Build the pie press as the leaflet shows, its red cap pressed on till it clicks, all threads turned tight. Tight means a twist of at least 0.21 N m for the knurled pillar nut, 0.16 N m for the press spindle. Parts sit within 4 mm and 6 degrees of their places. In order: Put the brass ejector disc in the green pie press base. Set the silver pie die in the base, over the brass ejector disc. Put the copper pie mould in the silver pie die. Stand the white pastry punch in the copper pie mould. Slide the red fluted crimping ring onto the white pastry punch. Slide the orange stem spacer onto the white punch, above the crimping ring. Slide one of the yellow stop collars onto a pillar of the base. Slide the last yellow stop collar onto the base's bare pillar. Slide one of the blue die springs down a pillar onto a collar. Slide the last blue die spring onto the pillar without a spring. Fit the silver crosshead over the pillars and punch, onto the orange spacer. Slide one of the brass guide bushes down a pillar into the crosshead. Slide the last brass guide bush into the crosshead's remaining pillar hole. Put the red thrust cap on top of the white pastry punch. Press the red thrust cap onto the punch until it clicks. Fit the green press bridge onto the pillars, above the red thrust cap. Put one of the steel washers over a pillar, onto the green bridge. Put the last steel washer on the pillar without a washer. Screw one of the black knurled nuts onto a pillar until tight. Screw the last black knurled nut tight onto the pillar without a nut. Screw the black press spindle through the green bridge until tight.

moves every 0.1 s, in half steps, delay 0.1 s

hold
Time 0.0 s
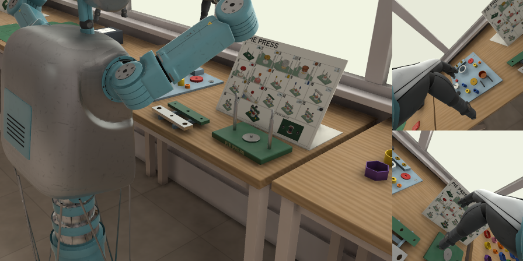C527 R518596621500600500576500565096t515488623i521606624m504606625e528570541 L426601678500600500424500435096t515512623i524395624m506394625e349594677

hold
Li501500500
Li502500500m501500500
Lm502500500
Li502500500
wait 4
R499492498 L499494498
R497478499e500492504 L497478499e509490505
R497460497e496480506 L497460499e515480509
R497452499e493472505 L497454499e520474511
R500456500e493470503 L500454500e522476511
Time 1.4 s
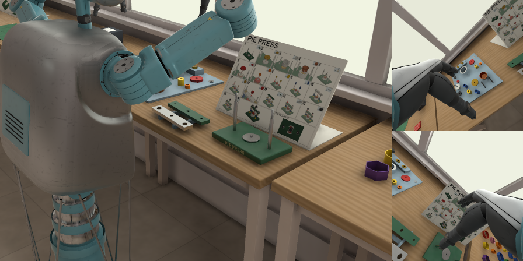C527 R517588621500600500576500565096t515488623i521606624m504606625e527566542 L425593678500600500424500435096t515512623i524395624m506394625e352591679

R503464503e494472500 L503464501e518478508
R503482503e498484501 L503480503e518492508
R503496501 Le517504504
L503502501
hold
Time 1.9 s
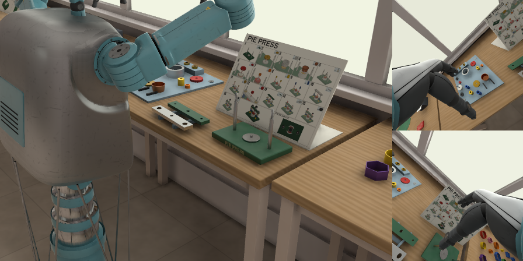C527 R518584621500600500576500565096t515488623i521606624m504606625e526562542 L426589678500600500424500435096t515512623i524395624m506394625e356589680

hold
hold
R508506484
R521516461500502500500
R536524434500504500500
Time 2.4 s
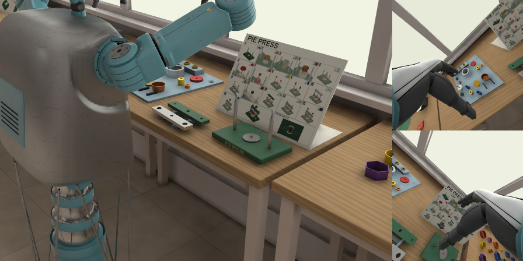C527 R520585618500600500576500564096t515488623i521606624m504606625e528564538 L426589678500600500424500435096t515512623i524395624m506394625e356589680

R543530414500506500500
R545534404500508500500
R546536400498508501500
R546536400498508501500
R545538398498508501500
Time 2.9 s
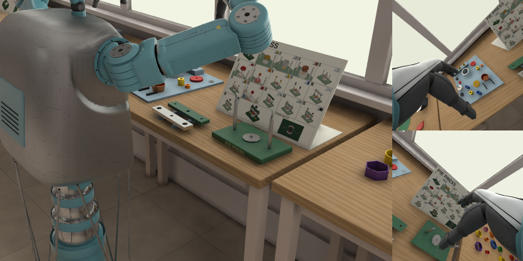C527 R531594593500600500580500559096t515488623i521606624m504606625e534573513 L426589678500600500424500435096t515512623i524395624m506394625e356589680

R543536398500508500500
R540536397500508500500
R539536398498508501500
R536536397498508501500
R533536396498508501500
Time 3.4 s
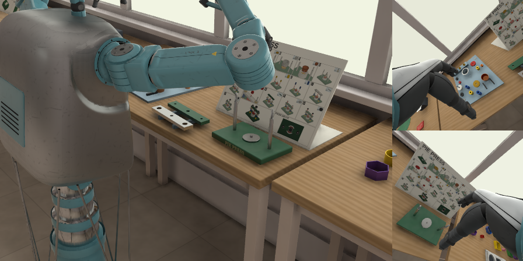C527 R541603568500600501584500554096t515488623i521606624m504606625e531582490 L426589678500600500424500435096t515512623i524395624m506394625e356589680

R530536393498510501500
R526536393500510500500
R521536392500508500500
R516536390500508500500
R510536390498508501500e408534423
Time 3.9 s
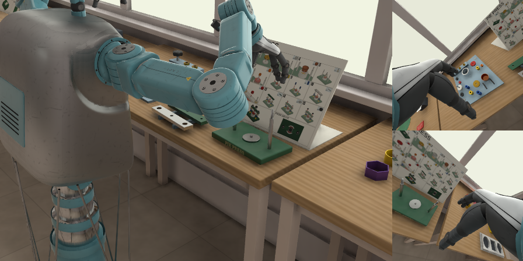C527 R548614537500600501588500547096t515488623i521606624m504606625e509594459 L426589678500600500424500435096t515512623i524395624m506394625e356589680

R497536391498508501500e399536433
R487536393500508500500e392540442
R473534401500506500500
R464530415500506500500
R464524439
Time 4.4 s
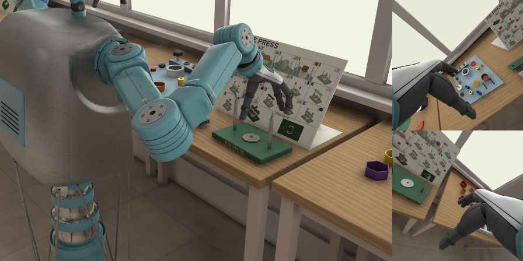C527 R543623511500600501591499541096t515488623i521606624m504606625e481603446 L426589678500600500424500435096t515512623i524395624m506394625e356589680

R472516462498504501500
R484508483
hold
hold
R500500500
B500500499
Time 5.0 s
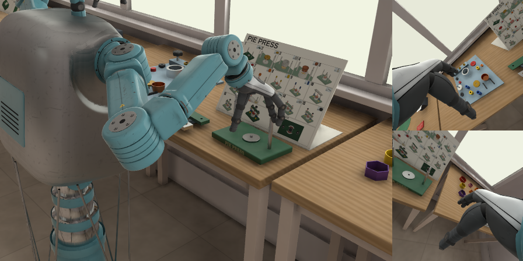C527 R539625506500600500592500540096t515488623i521606624m504606625e473605444 L426589678500600500424500435096t515512623i524395624m506394625e356589680

B500497493
B499492480
B499486466
B498481453
B497477443
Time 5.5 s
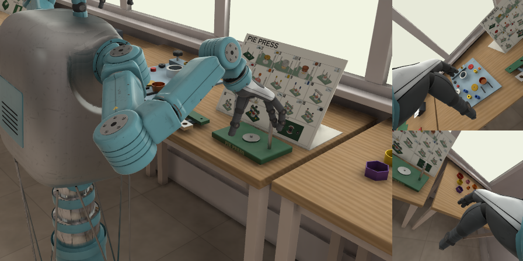C527 R537625493500600500594500533096t515488623i521606624m504606625e466605434 L437589673500600500419500441096t515512623i524395624m506394625e372589680

B496474434
B496472429
B496471427
B496471427
B497473430
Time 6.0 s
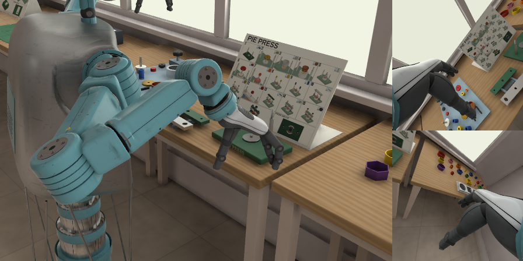C527 R525625449500600500600500507096t515488623i521606624m504606625e440605410 L475589649500600500407500464096t515512623i524395624m506394625e414589672

B497476437
B497479446
B498483457
B499488470
B500494484
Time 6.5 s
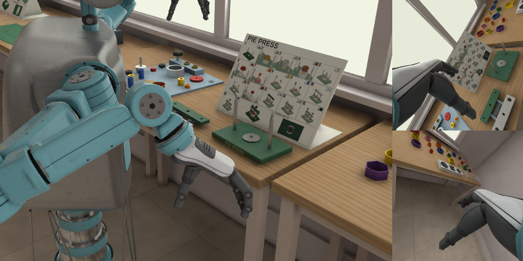C527 R508625419500600500599500488096t515488623i521606624m504606625e420605399 L498588624500600500402500482096t515512623i524395624m506394625e439589662

hold
hold
hold
hold
hold
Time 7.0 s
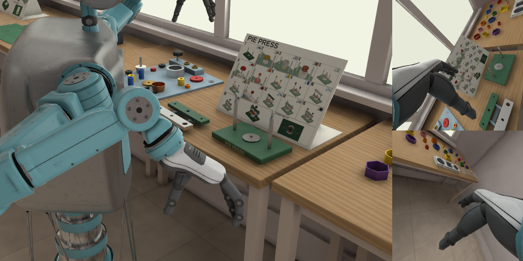C527 R505625415500600500599500485096t515488623i521606624m504606625e417605398 L501589621500600500401500485096t515512623i524395624m506394625e443589660

hold
hold
L503484501t500495501i500508501m500506500
Re501500502 L507470506t500490501i500514501m500511500e514482497
L519476520t500488501i500514501m500512500
L531492539t500487500i500509500m500512500
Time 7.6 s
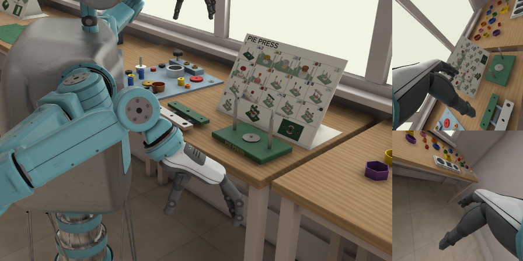C527 R505625415500600500599500485096t515488623i521606624m504606625e417605398 L502585621500600500401500485092t515507624i524402626m506399625e445587659

L543516563t500495500m500505500
L547534578t500495500m500505500
L536548589500498500500t500492500i500504500m500504500
L521554595t500498500i500501500m500502500
L502556596t500494500i500503500m500503500
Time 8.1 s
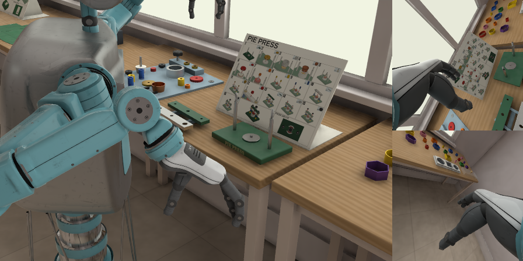C527 R505625415500600500599500485096t515488623i521606624m504606625e417605398 L512592640499600499401499485066t515493624i524413626m506412625e437591661

L487556596t500503500i500498500m501500500
L472558591t500502500
L462558587500498500500i500498500m500499500
L453556582
L448556579
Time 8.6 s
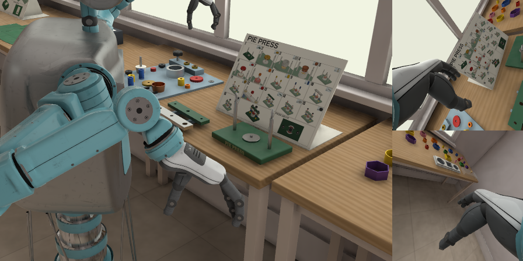C527 R505625415500600500599500485096t515488623i521606624m504606625e417605398 L508606663499600499401499484067t515494624i524412626m507412625e421591661

L440556576
L436558571501498502500
L433558568
L429558565e454500482
L427556564
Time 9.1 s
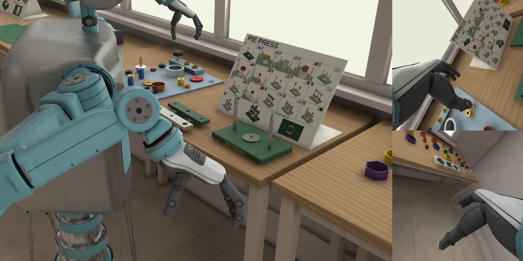C527 R505625415500600500599500485096t515488623i521606624m504606625e417605398 L492621682498600500401498483068t515494624i524412626m506412625e403587656

L428556562
L427558560
L426562556500498500500
L426566552
L431572547
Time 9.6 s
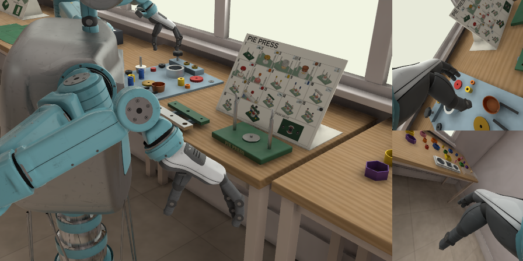C527 R505625415500600500599500485096t515488623i521606624m504606625e417605398 L471638700499600499402499482068t515494624i524412626m506412625e393589652

L437582543
L446588537501500502500
L461590527
L476586516
L490570506
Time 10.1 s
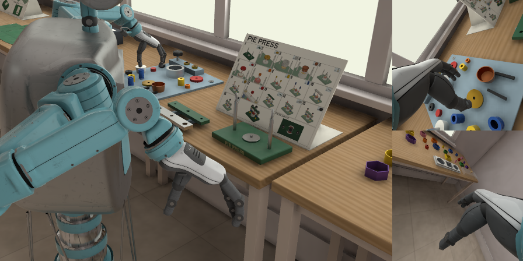C527 R505625415500600500599500485096t515488623i521606624m504606625e417605398 L457660710498600499402498482068t515494624i524412626m506412625e394596652

L496548502
L500524500
hold
hold
hold
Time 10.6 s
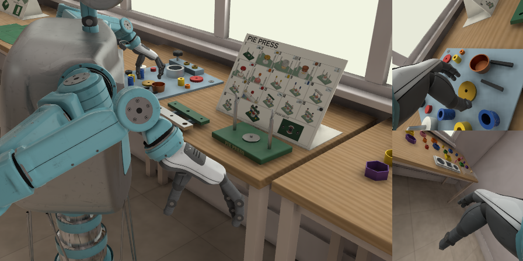C527 R505625415500600500599500485096t515488623i521606624m504606625e417605398 L456669710498600499402498482068t515494624i524412626m506412625e395598653

L500502500
L498508501
L498510501500498500500
L498512501
L497512499
L500512500
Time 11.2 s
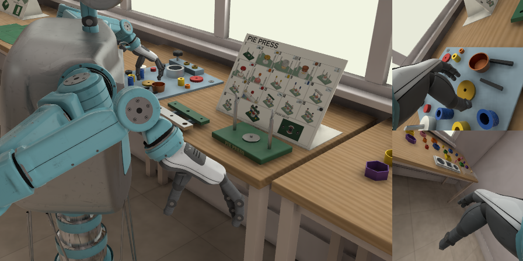C527 R505625415500600500599500485096t515488623i521606624m504606625e417605398 L456671710498600499402498482068t515494624i524412626m506412625e396599653

L500510500
L500512500
L500512500
L500512500
L498510501
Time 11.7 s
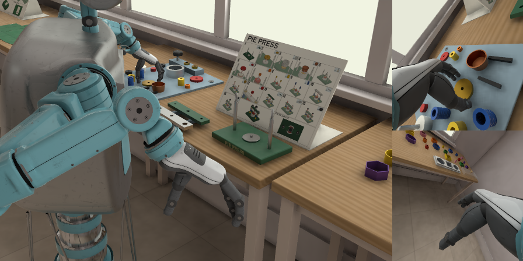C527 R505625415500600500599500485096t515488623i521606624m504606625e417605398 L456674710498600499402498482068t515494624i524412626m506412625e396600653

L498508501
L498500501
hold
hold
L500500500
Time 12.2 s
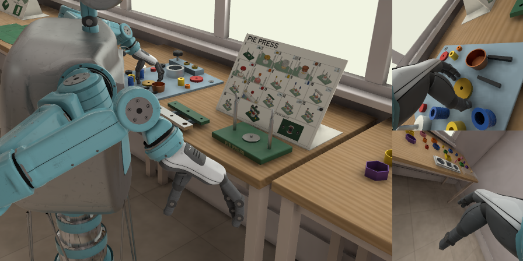C527 R505625415500600500599500485096t515488623i521606624m504606625e417605398 L455674710498600500402498482068t515494624i524412626m506412625e396600653

hold
Lm501500500
Lt500495500i500504500m500505500
hold
Lt500495500i500504500m500505500
Lt500496500i500504500m500505500
Lt500496500i500504500m500505500
Lt500496500i500504500m500505500
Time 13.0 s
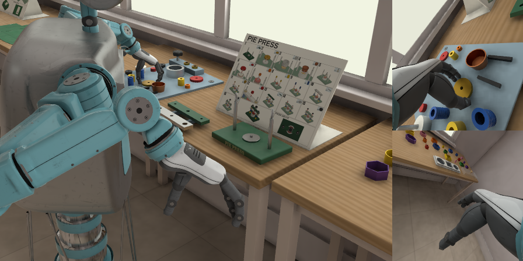C527 R505625415500600500599500485096t515488623i521606624m504606625e417605398 L455674710498600500402498482058t515489624i524416626m506417625e396600653

Lt500496500i500505500m500505500
Lt500496500i500505500m500505500
L500502500t500501500i500505500m500499500
L498508501i500502500m500499500
L498512501t500488499i500505499m500505499
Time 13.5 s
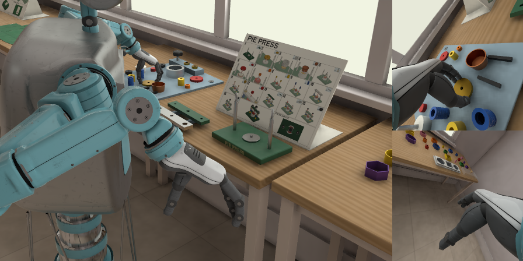C527 R505625415500600500599500485096t515488623i521606624m504606625e417605398 L456674710498600500402498482050t516487625i524423626m506422625e397600654

L498514501t501475495i499510498m500511497
Lt502466492i498515497m500516496
Lt503468492
Lt503468492i498516497m499517496
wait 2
L496514500
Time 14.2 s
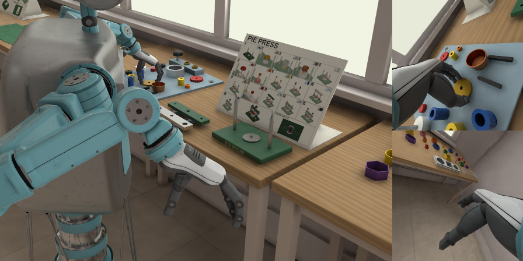C527 R505625415500600500599500485096t515488623i521606624m504606625e417605398 L456675710499600500402499482046t515484624i524424625m506423625e397601654

hold
L499496503
L496488502
L497480499
L500478496t503469491i499516497m500516496
L514468486
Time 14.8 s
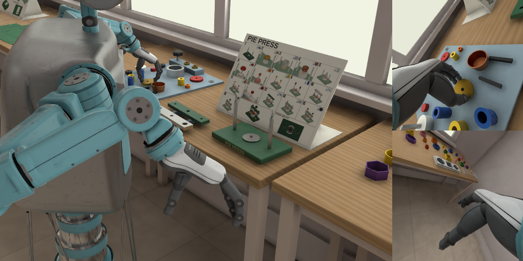C527 R505625415500600500599500485096t515488623i521606624m504606625e417605398 L455671710498600499402498481039t515481624i523427625m506427625e395599653

L534456471500498500500
L553452455500494500500
L570456437500494500500
L579464429500494500500
L582470426500492500500
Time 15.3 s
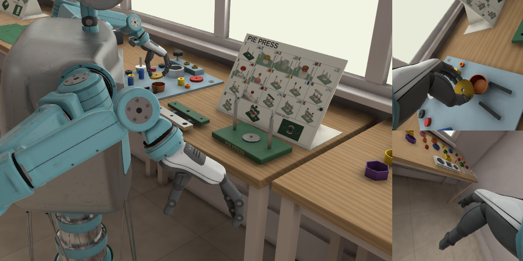C527 R505625415500600500599500485096t515488623i521606624m504606625e417605398 L470661697497600500403497478038t515481624i524429625m507428625e394590652

L583476423500490500500t504467490i498513497m499513496
L583478421499490498500
L583478421497490499500e532494515
L581478422498490501500e537508517
L581478422500490500500e542516520
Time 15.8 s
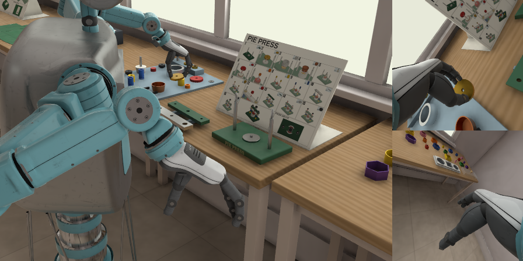C527 R505625415500600500599500485096t515488623i521606624m504606625e417605398 L489655679497600500405497470038t515481624i524428625m507428625e399586654

L580480420500490500500
L579478418499490498500
L577480419499490498500
L577478417499488498500
L576478415500488500500t505467490
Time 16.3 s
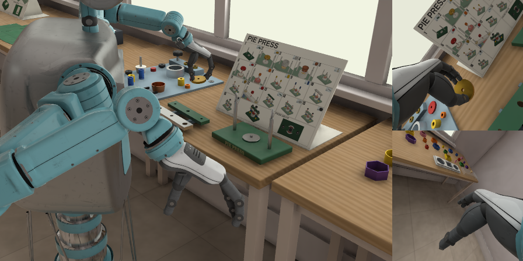C527 R505625415500600500599500485096t515488623i521606624m504606625e417605398 L510650657498600500408498462038t515481624i524428625m507428625e414591660

L573478414500490500500
L573478414500490500500
L571480413500490500500
L569480409500490500500e617526479
L565478409500490500500e614514471
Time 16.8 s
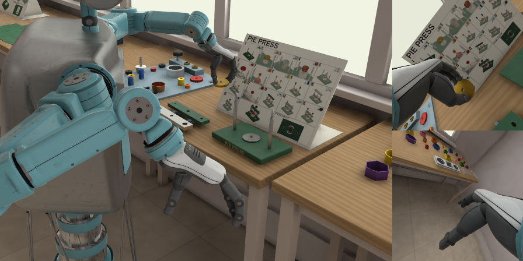C527 R505625415500600500599500485096t515488623i521606624m504606625e417605398 L530644632497600499412497452038t515481625i524428625m507428625e447602659

L561478406500492500500
L558480403500492500500
L555480400500492500500
L547482397500492500500
L539488394500492500500
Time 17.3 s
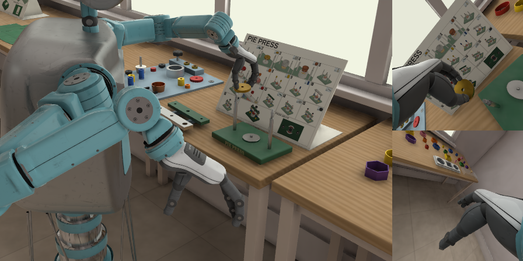C527 R505625415500600500599500485096t515488623i521606624m504606625e417605398 L544639609497600499416497446038t515481625i524428625m507428625e471604649

L527502396500492500500e577500430
L513520404500492500500e561506437
L503540423
L495564446500498500500
L494582470500498500500
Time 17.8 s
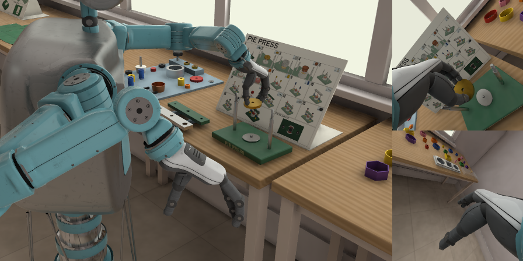C527 R505625415500600500599500485096t515488623i521606624m504606625e417605398 L548647584497600500420497441038t516481625i524428625m507428625e490608630

L495592489
L499582498
L498562501e492524501
L500536500e494510502
hold
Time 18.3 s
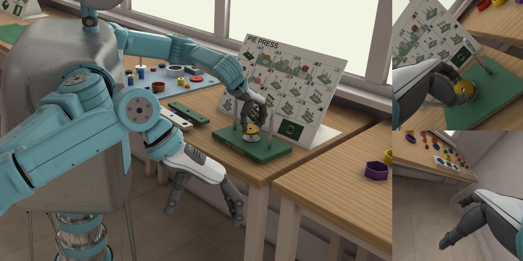C527 R505625415500600500599500485096t515488623i521606624m504606625e417605398 L548665582497600499420497440038t516481625i524428625m507428625e488617629

L500502500
hold
hold
L501500502494500502500
L504502505488500507500
L508504510485500510500
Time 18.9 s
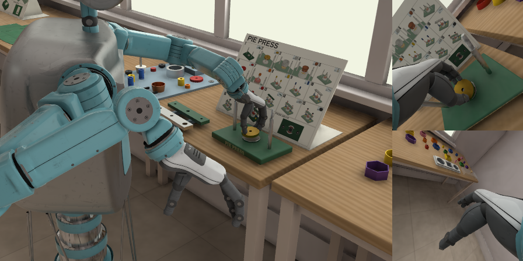C527 R505625415500600500599500485096t515488623i521606624m504606625e417605398 L548666582496600497420495440038t516481625i524428625m507428625e488617629

L507508506489500509500
L503510503
L501512502498500501500
L500510500498500501500
L500510500
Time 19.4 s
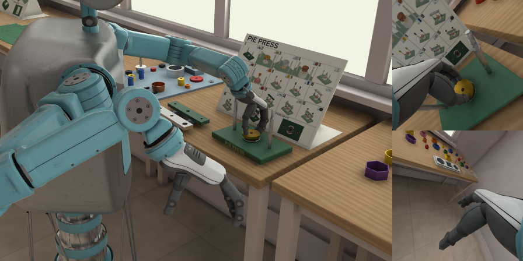C527 R505625415500600500599500485096t515488623i521606624m504606625e417605398 L549669583491599490421486441038t516481625i524428625m507428625e486618630

L500510500
L500508500
hold
hold
L500500500
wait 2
Lt505467490
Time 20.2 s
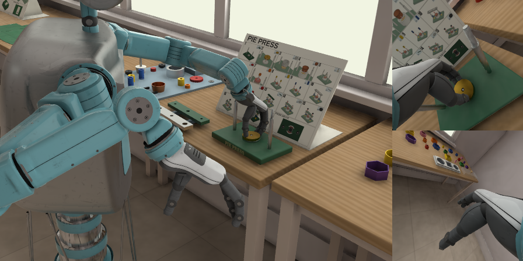C527 R505625415500600500599500485096t515488623i521606624m504606625e417605398 L549670583491599490421486441038t516481625i524428625m507428625e486619630

hold
hold
Lt503478495i499509498m499509498
Lt500495500i500502500m500502500
Lt499501500i500499500m500499500
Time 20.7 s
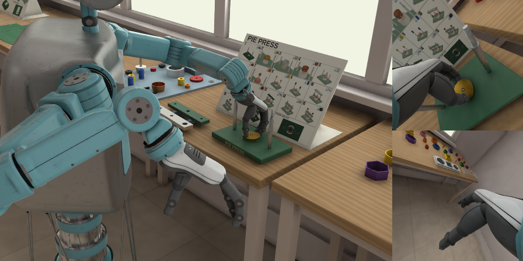C527 R505625415500600500599500485096t515488623i521606624m504606625e417605398 L549670583491599490421486441039t516482625i524428625m506428625e486619630

Lt499501500i500498500m500498500
Lt500502500i500498500m500498500
Lt500503500i500498500m500497500
Lt500508499i500494500m500493500
Lt499513499i500488500m500488500
Lt499519499i500484500m500484500
Lt499517500i500482500m500483500
